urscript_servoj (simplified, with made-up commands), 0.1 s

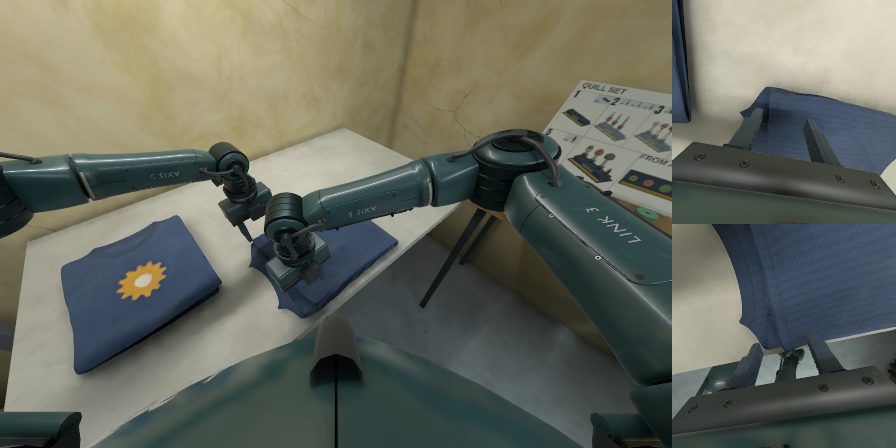R joints 90 2 -104 98 -94 79 55, 355 63 872, 4 -4 -100, 67 -74 6, 62. L joints 90 40 -105 89 -89 72 91, 516 204 872, 4 -4 -100, 68 -73 6, 58. Torso joints 382. Base. Head 0 46. Camera 110 0 1311, 70 0 -72, 0 -100 0
right: servoj([1.5698, 0.0299, -1.8160, 1.7126, -1.6423, 1.3774, 0.9551])
right: rq_move(111)
left: servoj([1.5794, 0.7060, -1.8282, 1.5468, -1.5597, 1.2584, 1.5864])
left: rq_move(121)
set_torso([0.382])
set_base([0.000, 0.000, 0.0000])
set_head([0.0007, 0.7986])

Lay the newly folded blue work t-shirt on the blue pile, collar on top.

right: servoj([1.5802, -0.0064, -1.8124, 1.7063, -1.6349, 1.3944, 0.9826])
right: rq_move(118)
left: servoj([1.6101, 0.7388, -1.8603, 1.5875, -1.5504, 1.2298, 1.5898])
set_torso([0.381])
set_base([0.000, 0.000, -0.0001])
set_head([0.0007, 0.7975])
